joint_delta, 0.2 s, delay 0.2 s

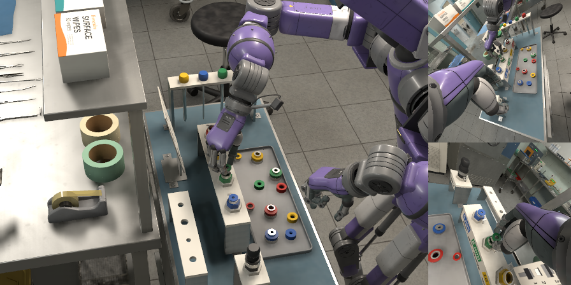R joints 116 23 -89 98 71 -62 41, 521 65 167, 0 0 -100, 76 65 0, 16, tips 15 30 124, 24 63 126, 7 60 124, -10 41 60. L joints 140 91 -91 113 119 -82 -28, 369 331 273, 0 0 -100, -58 81 0, 40, tips 15 -19 124, 23 -75 125, 6 -74 125, -10 -41 66. Torso joints 464. Base. Camera 773 1155 1268, -15 -72 -68, -98 19 1

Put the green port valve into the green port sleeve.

R495501498500493504501485t501504499i499497499m500499500r500500500 L500500500500500500500501t500500500m500500500r500500500
